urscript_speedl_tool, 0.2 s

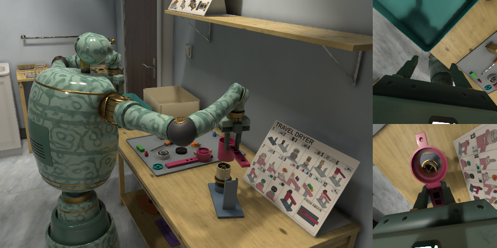R 195 574 1189, -1 100 0, 97 1 23, 32. L -384 582 1827, 0 100 0, 84 0 -54, 80. Base. Camera 792, 1 38 93, 100 -3 0

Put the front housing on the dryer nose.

speedl(in_tool([-0.127, 0.058, 0.022, -0.02, 0.01, 0.41]), a=5) # right
rq_move(203) # right
speedl(in_tool([0.000, 0.000, 0.000, 0.00, 0.00, 0.00]), a=5) # left
rq_move(69) # left
set_base([0.000, 0.000, 0.00])
